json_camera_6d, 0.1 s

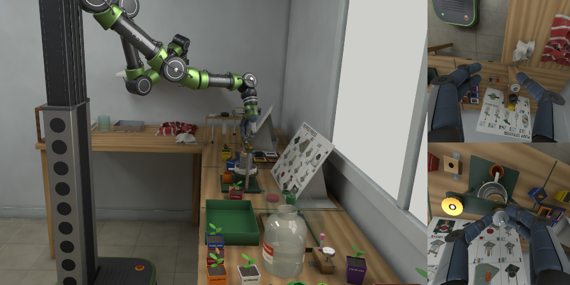R 150 -25 1666, -8 91 41, -36 -41 84, 19, tips 0 -17 144, 12 18 147, -12 19 147. L -184 -340 2148, -3 96 27, -4 -27 96, 60, tips 0 39 145, 12 -38 147, -12 -38 146. Base. Camera 1451, 3 -96 -27
{"right": {"position": [0.150, -0.025, 1.666], "rotation": [-0.931, 0.082, -0.355, -0.356, -0.414, 0.838], "gripper": 0.019, "thumb": [0.000, -0.017, 0.144], "index": [0.012, 0.018, 0.147], "middle": [-0.012, 0.019, 0.147]}, "left": {"position": [-0.184, -0.340, 2.148], "rotation": [-0.999, -0.016, -0.045, -0.039, -0.271, 0.962], "gripper": 0.060, "thumb": [0.000, 0.039, 0.145], "index": [0.012, -0.038, 0.147], "middle": [-0.012, -0.038, 0.146]}, "base": [0.000, 0.000, 0.000]}

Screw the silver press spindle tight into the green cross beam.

{"right": {"position": [0.148, -0.023, 1.666], "rotation": [-0.955, -0.106, 0.277, 0.295, -0.447, 0.844], "gripper": 0.004, "thumb": [0.000, -0.008, 0.141], "index": [0.012, 0.007, 0.143], "middle": [-0.012, 0.007, 0.142]}, "left": {"position": [-0.184, -0.340, 2.148], "rotation": [-0.999, -0.016, -0.045, -0.039, -0.270, 0.962], "gripper": 0.061, "thumb": [0.000, 0.039, 0.146], "index": [0.012, -0.038, 0.146], "middle": [-0.012, -0.039, 0.146]}, "base": [0.000, 0.000, 0.001]}
